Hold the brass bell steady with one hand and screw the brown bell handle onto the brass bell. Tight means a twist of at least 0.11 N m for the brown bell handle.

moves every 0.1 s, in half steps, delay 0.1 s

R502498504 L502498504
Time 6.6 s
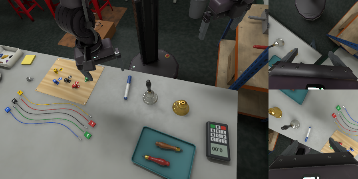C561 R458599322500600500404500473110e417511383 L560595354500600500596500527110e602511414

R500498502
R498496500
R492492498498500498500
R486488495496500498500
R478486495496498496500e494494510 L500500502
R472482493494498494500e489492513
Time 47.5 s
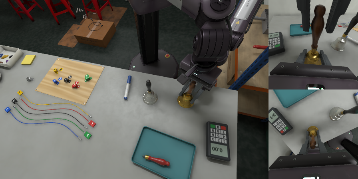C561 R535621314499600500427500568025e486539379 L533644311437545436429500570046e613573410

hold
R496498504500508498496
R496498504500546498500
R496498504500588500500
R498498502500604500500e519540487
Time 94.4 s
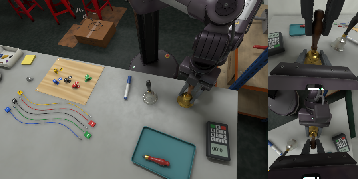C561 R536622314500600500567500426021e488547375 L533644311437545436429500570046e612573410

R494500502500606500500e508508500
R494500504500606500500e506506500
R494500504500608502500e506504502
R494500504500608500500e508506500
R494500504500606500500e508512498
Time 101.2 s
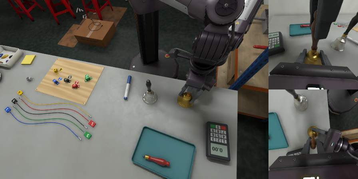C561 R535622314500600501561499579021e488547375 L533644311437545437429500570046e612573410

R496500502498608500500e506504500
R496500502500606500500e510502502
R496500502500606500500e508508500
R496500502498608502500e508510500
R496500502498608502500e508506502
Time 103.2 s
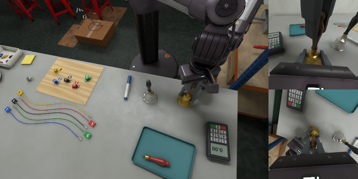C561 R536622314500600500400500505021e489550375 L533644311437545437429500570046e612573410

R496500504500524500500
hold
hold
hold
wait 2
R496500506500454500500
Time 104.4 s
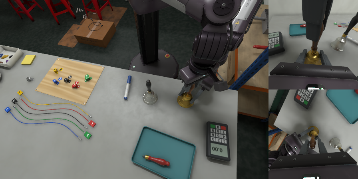C561 R535622314500600500418500442031e486544376 L533644311437545437429500570046e612573410

R498500502500392500500e508508500
R498498502500392500500e508514498
R498500504500394500500e508510498
R496498504500394500500e508508500
R496498504500392500500e508506500
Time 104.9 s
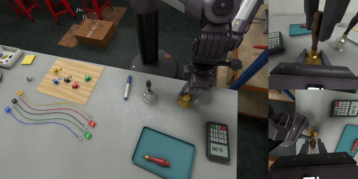C561 R535623314500600500497500400031e486544376 L533644311437545437429500570046e612573410

R498500502500392500500e508508500
R498500502500394500500e508508500
R498500504500394500500e506508500
R496498504500392500500e506506500
R496498502500392500500e506506500
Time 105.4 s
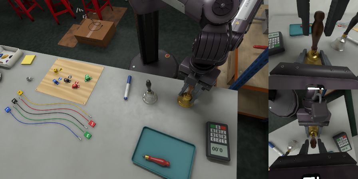C561 R535623314500600500589500455031e487543376 L533644311437545437429500570046e612573410

R498500502500394500500e506508500
R498500504500394500500e506508500
R498500504500392500500e504506500
R498498502500392498500e502508498
R496498502500394498500e506508498
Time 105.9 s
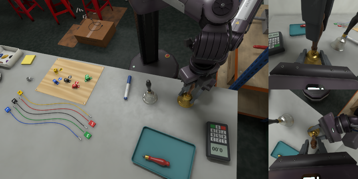C561 R535623314500600500584500554031e486543376 L533644311437545437429500570046e612573410

R496500504500394500500e506508500
R498500504500392500500e508506500
R498498502500392500500e508508500
R498498502500394500500e506508500
R498500504500394500500e506508500
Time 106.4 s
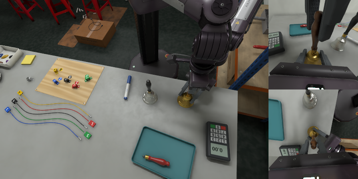C561 R535623314500600500497500600031e486543377 L533644311437545437429500570046e612573410

R496500504500392500500
R496500502500400500500
R496498502500440500500
R498498504500480500500
hold
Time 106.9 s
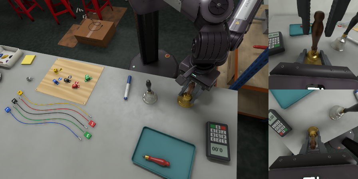C561 R535623314500600500427500569031e486539378 L533644311437545437429500570046e612573410

R498500502500500498488
hold
R498500502500502500500
hold
R498498504
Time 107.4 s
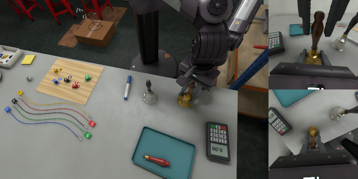C561 R535623314500600500427500569021e486540378 L533644311437545437429500570046e612573410

R496498504500500500496
hold
hold
R496498504500508500500
R498498504500546500500e510526491
R498498502500586500500
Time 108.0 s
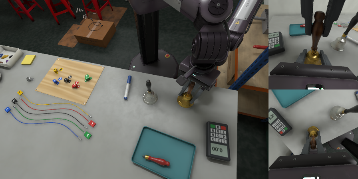C561 R535623314500600500429500570021e485539378 L533644311437545437429500570046e612573410

R498498502500604500500
R498498502500606500500
R496498502500606498500
R496500502498606500500e506516496
R496500502498606500500e506506500
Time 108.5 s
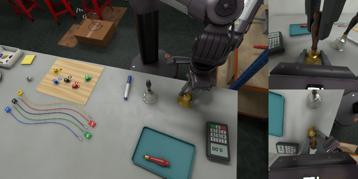C561 R535623314500600501525499597021e488547375 L533644311437545437429500570046e612573410

R496500502498606500500e506506500
R496500500498606500500e506506500
R496500500498608500500e508506500
R496500500498606500500e508508500
R494500500500606500500e510504502
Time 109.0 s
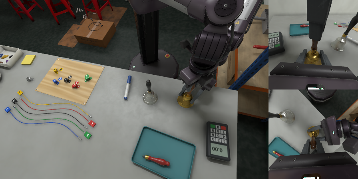C561 R536623314500600500596500529021e487547375 L533644311437545437429500570046e612573410

R494500500500608500500e508504502
R494500502498608502500e508508500
R494500502498606502500e510510500
R494500502500606500500e508506500
R494500502500606500500e508506500
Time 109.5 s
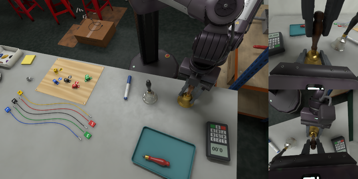C561 R536623314500600500581500441021e487547375 L533644311437545436429500570046e612573410

R494500502500606500500e508508500
R496502504500608500500e506506500
R496502504500606502500e506504502
R494500502500606502500e506506502
R494500502500608500500e506510500
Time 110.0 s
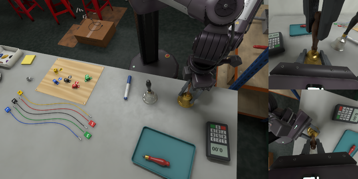C561 R536623314500600500482500402021e488547375 L533644311437545436429500570046e612573410

R494500502498608500500e506510498
R494500504498606502500e506506500
R494500504500606500500e506504500
R494500504500606500500e510510500
R494500504500606500500e512518499
